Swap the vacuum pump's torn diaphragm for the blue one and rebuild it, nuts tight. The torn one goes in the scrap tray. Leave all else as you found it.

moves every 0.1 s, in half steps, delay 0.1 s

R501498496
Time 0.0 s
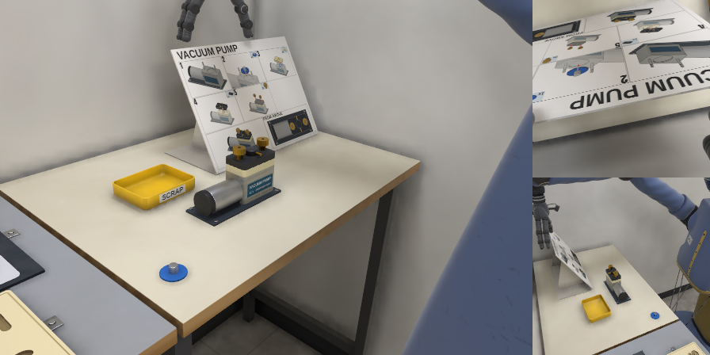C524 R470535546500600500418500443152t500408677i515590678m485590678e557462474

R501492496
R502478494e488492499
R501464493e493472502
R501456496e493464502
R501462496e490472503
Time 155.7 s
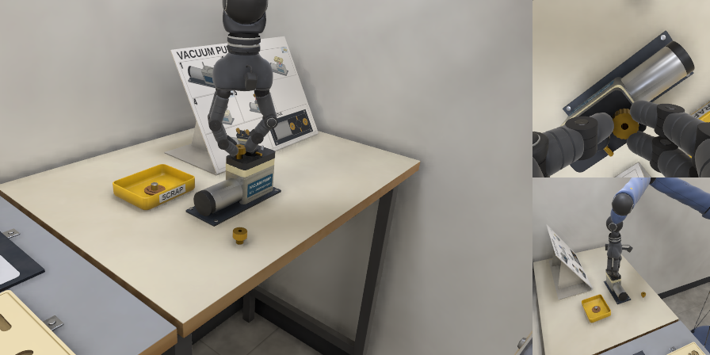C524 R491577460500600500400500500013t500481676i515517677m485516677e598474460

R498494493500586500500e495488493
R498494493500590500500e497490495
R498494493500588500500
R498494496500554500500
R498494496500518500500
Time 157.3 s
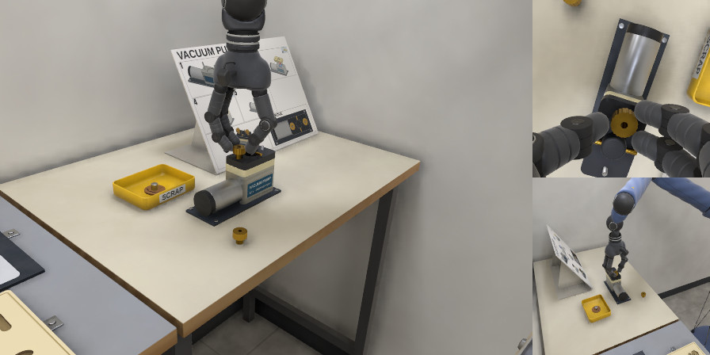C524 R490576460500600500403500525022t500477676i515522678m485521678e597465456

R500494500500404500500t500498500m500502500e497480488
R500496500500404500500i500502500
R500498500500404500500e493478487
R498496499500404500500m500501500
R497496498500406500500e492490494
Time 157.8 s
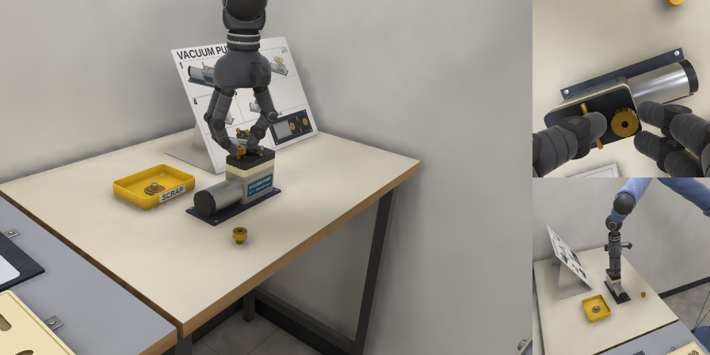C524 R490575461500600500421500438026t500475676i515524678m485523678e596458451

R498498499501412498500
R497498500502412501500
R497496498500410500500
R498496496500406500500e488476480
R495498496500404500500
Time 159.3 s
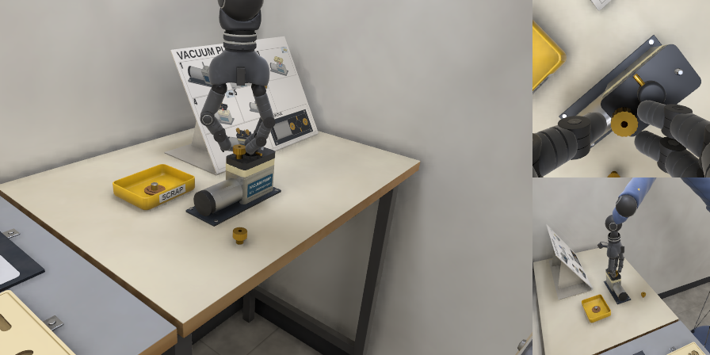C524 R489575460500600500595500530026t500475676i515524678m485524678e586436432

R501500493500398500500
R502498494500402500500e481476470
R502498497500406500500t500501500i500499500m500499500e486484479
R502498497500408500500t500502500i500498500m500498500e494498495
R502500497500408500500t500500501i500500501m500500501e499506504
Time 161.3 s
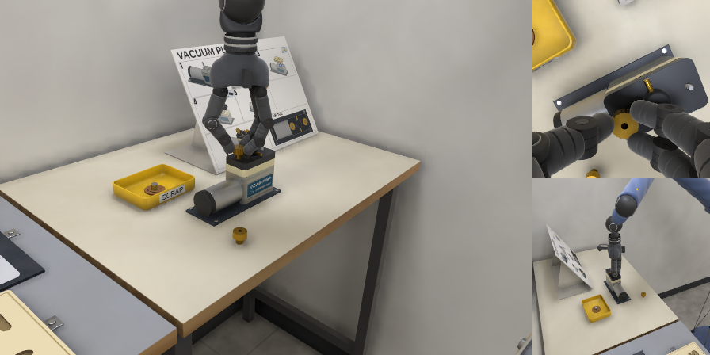C524 R489577460500600500599500516013t500482676i515517678m485517678e592448444

R500496500500598500500e503532522
R500496500501596498500
R500496500501596498500
R501496498500596500500
R501496498500596500500e507530521
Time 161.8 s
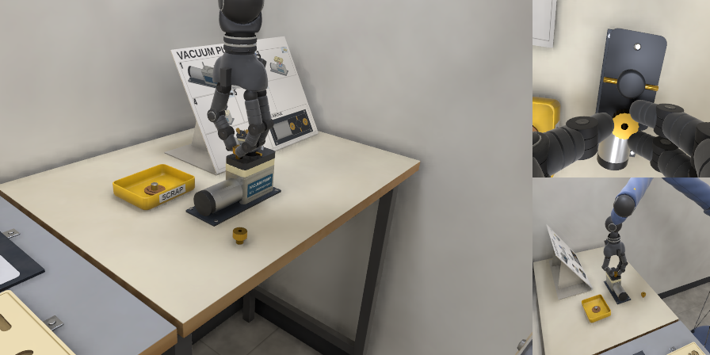C524 R489577461500600500572500430013t500482676i515517678m485517678e594456450

R501496498500596500500
R501494498500598500500
R502496497500596500500e504528518
R502496497500596500500
R501494496500596500500
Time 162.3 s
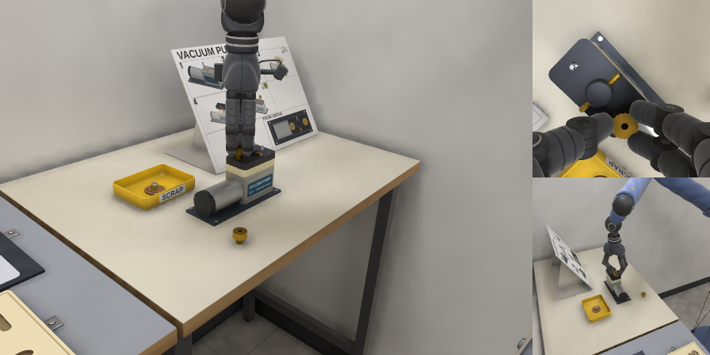C524 R490577461500600500487500401013t500482676i515517678m485517678e597463455

R501494496500596500500e502526514
R501496496500598500500
R501496496500598500500
R501494496500596500500e500524510
R499494494500594500500
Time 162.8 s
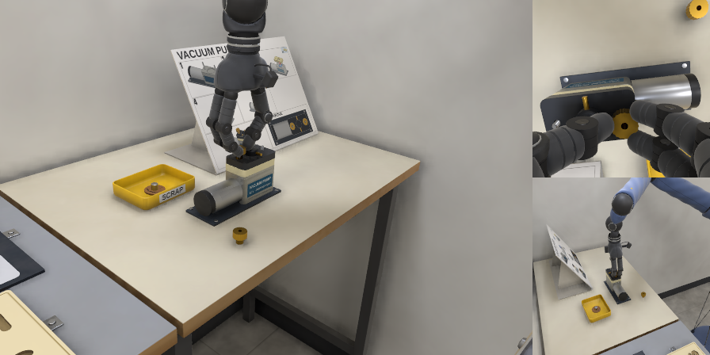C524 R490577461500600500413500451013t500482676i515517678m485517678e598470458

R499496494500592500500
R499494494500590500500e500520510
R499494494500588500500e499510504
R499496494500586500500e497490495
R499494494500590500500e497494498
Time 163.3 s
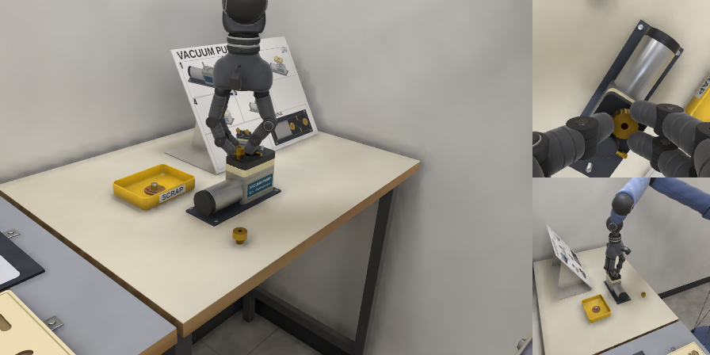C524 R490577460500600500406500534013t500482676i515517678m485517678e598472459

R498494493500586500500
R498496496500552500500
hold
R500494497502502501500t500514494i500488495m500489496
hold
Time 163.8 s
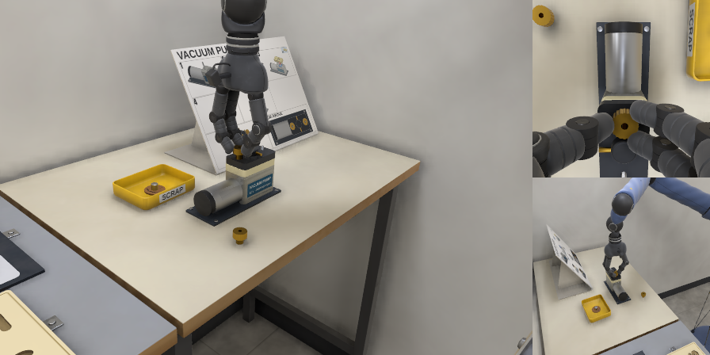C524 R490577460500600500427500569013t500482676i515517678m485517678e598474460

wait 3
R500492497
hold
hold
R500490497t500511496i500491497m500491497e498488493
Rt500503499i500497499m500497499e496478489
Rt500499500i500501500m500501500e497478490
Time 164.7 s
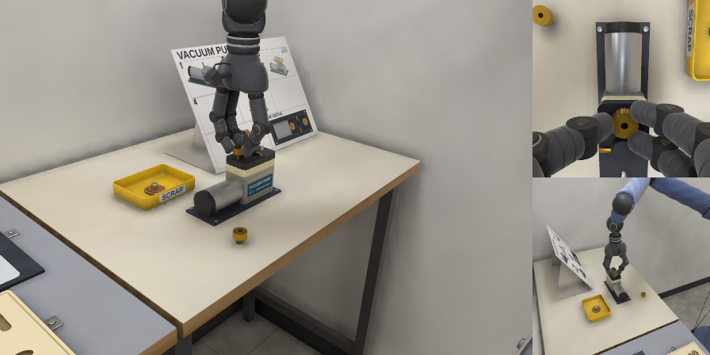C524 R490577460500600500427500569013t500481676i515517678m485517678e598471459

R500490497500494500500t500498500i500502500m500502500e497480490
R500492497500460500500t500497500i500503500m500503500e497482490
R501496498500424500500t500496500i500504500m500504500e497484490
R501496498500410500500i500504500m500504500
R501496498500408500500t500497500m500503500e496482489
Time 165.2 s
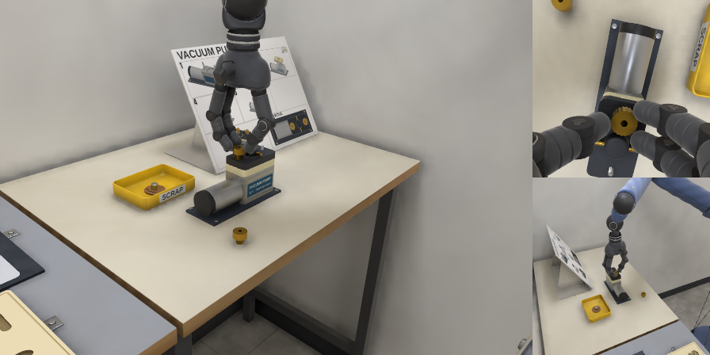C524 R490575460500600500407500536022t500477676i515522678m485521678e598465456

R500496500501406498500m500502500
R498494499500404500500e493478487
R498498499500402500500
R498496499500402500500e491478485
R498498499500406500500e492488491
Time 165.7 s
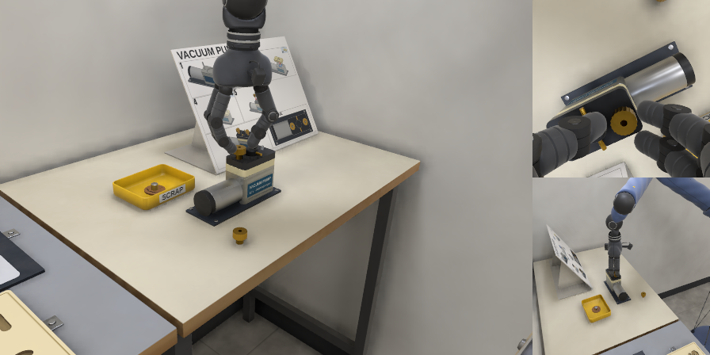C524 R490575461500600500415500448026t500475676i515524678m485524678e596458452

R498496499500412500500
R498496499500416500500
R498496499503412500500
R497498498503406500500e488478483
R495498496500404500500
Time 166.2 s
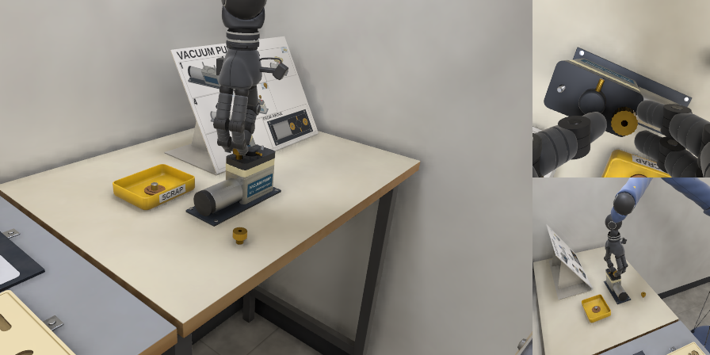C524 R490575461500600500485500401026t500475676i515524678m485524678e594453448

R495496496500402500500e488476480
R500498497500402500500
R498496496500402500500e486474476
R498498496500402500500
R498496496500404500500
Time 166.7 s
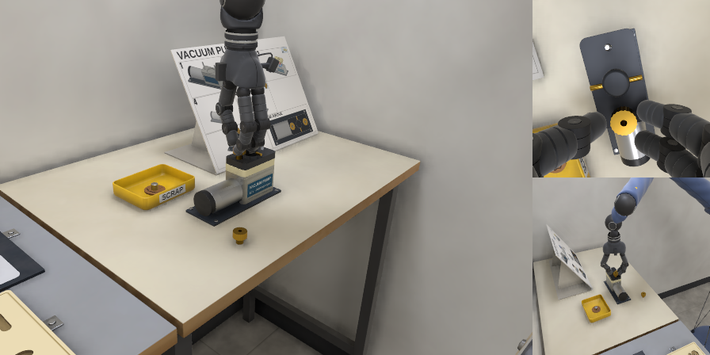C524 R489575461500600500571500429026t500475676i515524678m485524678e591445441

R499496494500402500500e483474474
R499498494500400500500
R499496494502398501500
R499498494500398500500e482472471
R501498496500398500500
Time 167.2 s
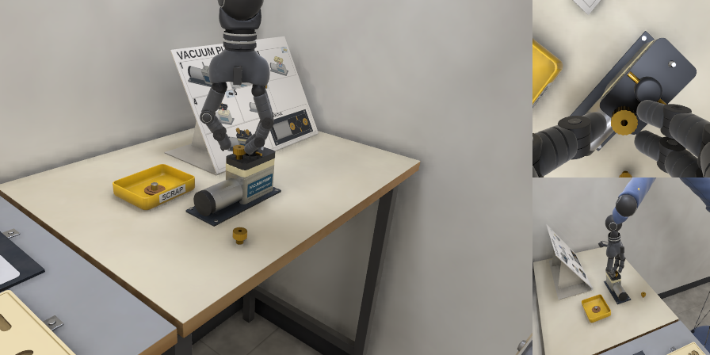C524 R489575460500600500598500518026t500475676i515524678m485524678e587436432

R502500494500398500500
R502498494500400500500e479478468
R501498496500404500500
R502498497500406500500t500501500i500498500m500499500e493496492
R502500497500408500500t500506498i500495498m500495498e501508508
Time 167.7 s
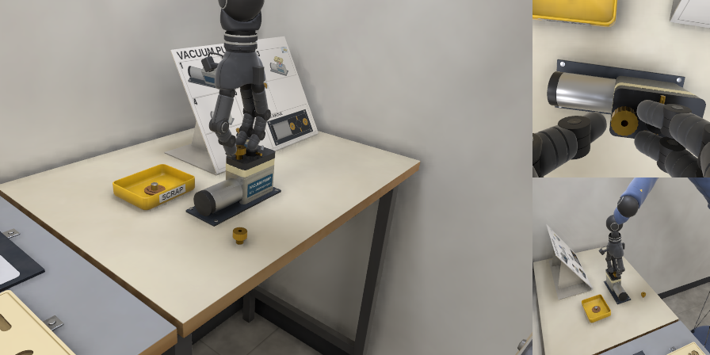C524 R489575460501600500542499591026t500475676i515524678m485524678e583430425

R501500498500418500500t500505500i500494500m500495500e501510511
R501500498500452500500i500495500e502512514
R500502497500484500500t500502501i500496501m500497501e504516518
Rt500498500i500501500m500496500
Rt500504499i500496499m500497499
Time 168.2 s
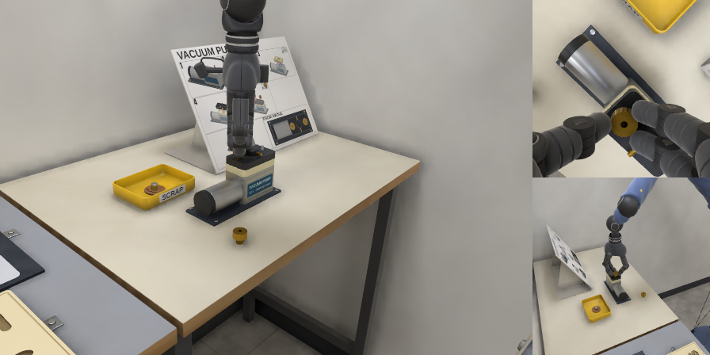C524 R490576460500600500495500600017t500479677i515518679m485519678e584432427

Rt500511496i500491496m500493497
R499496494500510500500e504516518
R498496496500546500500t500512495i500490496m500492497e520538546
R498496499500582500500t500513495i500488496m500489496
R498496499500598500500t500515494i500486495m500487495
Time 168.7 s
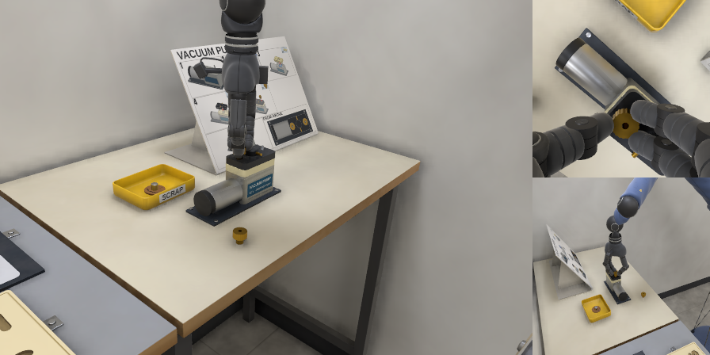C524 R490577459500600500519500598014t500482676i515517678m485518678e588437434

R497496498500600500500t500517493i500486495m500487495
R498496499500598500500
R498496499501598498500
R498496499501598498500
R498496499502598501500e506532525
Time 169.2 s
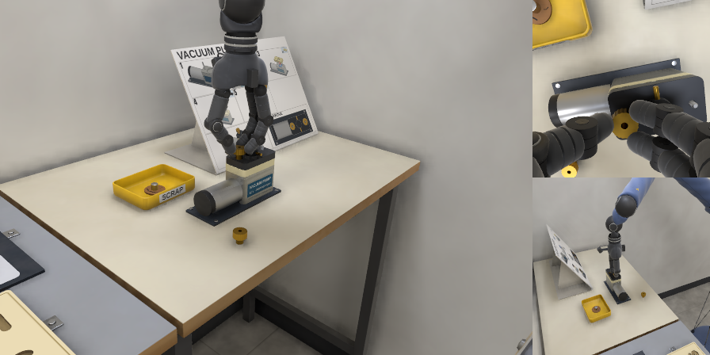C524 R489577460500600500591500542013t500482676i515517678m485517677e591447443

R500496500502600501500
R500496500500600500500
R500496500500598500500e501532524
R501496498500598500500
R501494498500598500500
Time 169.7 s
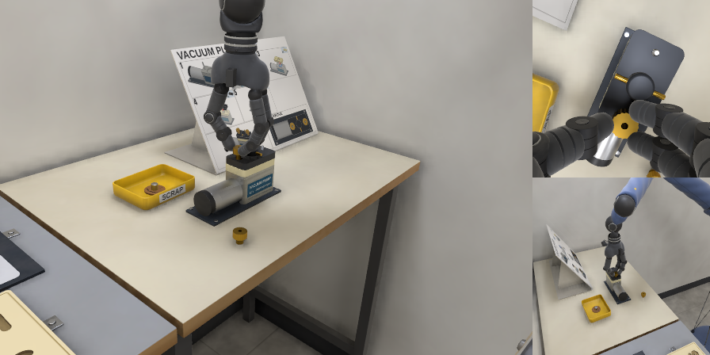C524 R489577461500600500587500451013t500481676i515516678m485517677e595455449

R501496498500598500500e501532518
R501496498500598500500
R502494497500598500500
R502496497500598500500e501530518
R502496497500596500500
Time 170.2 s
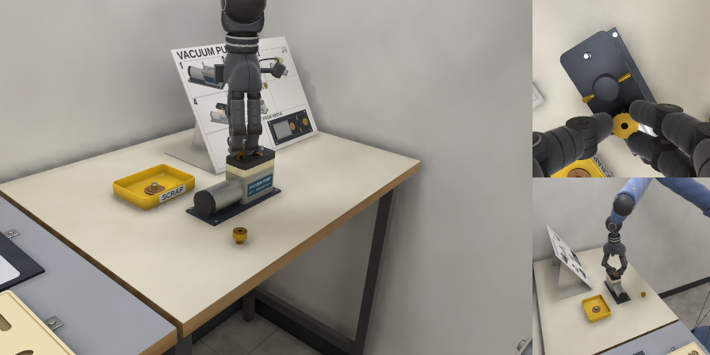C524 R490577461500600500511500401013t500482676i515516678m485517677e597463454

R501494496500594500500e499526514
R502494497500594500500
R501496496500594500500e500526513
R501494496499594502500
R501494496499594502500e501524511
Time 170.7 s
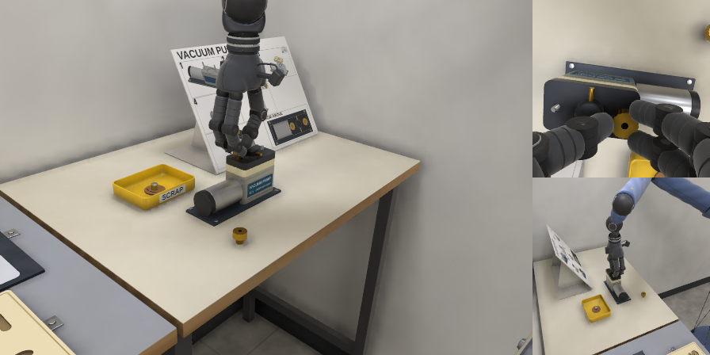C524 R490577461500600501428500430013t500482676i515516678m485517678e598469458

R501496496500594500500
R499494494500594500500
R499494494500594500500e500520510
R499496494500590500500e495492496
R499496494500588500500e497488495
